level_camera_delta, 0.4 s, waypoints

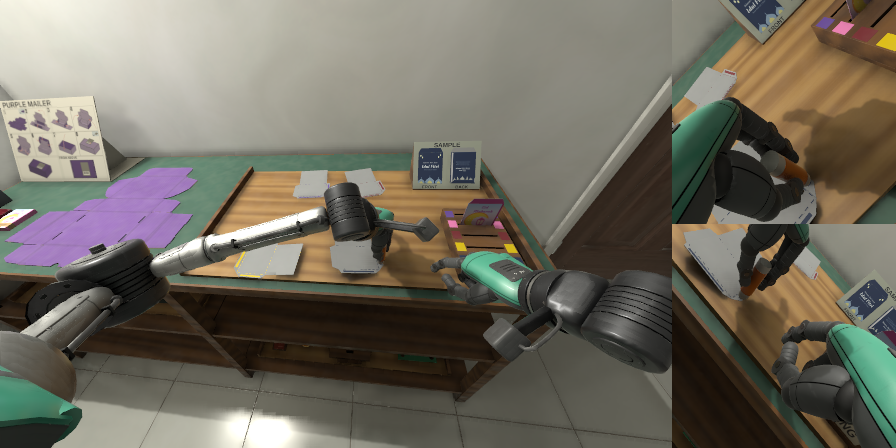R 188 389 224, -5 99 16, -27 -17 95, 0, tips 33 78 94, 29 110 121, 6 40 64, -10 37 58, -22 38 54. L 68 395 344, 8 100 2, -39 5 -92, 12, tips 15 -32 124, 21 -59 127, 4 -58 126, -20 -135 106, -20 -37 55. Base. Head 18 29. Camera 1205, -5 67 74, 100 7 0

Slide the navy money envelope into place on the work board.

R499500500500500500500t500500500i500500500m500500500r500500501l500500500 L499490494500509500488t501489497i499508497m500505498r500500500l500501501 B500500500 E497500
